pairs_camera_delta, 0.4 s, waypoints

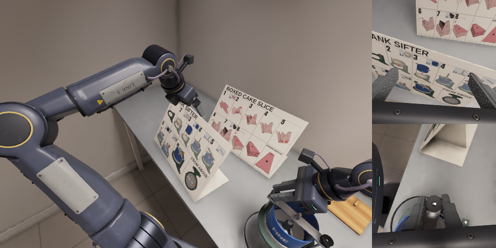R 266 199 494, -45 44 78, 53 -57 63, 24. L 12 -67 618, 35 41 84, 71 47 -53, 110. Base. Head 35 42. Camera 722, 0 -74 -67

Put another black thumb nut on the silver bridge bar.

R: position x=+0 y=+7 z=+7 grip=-24 | base forward=+0 left=+0 turn_left=+0.0
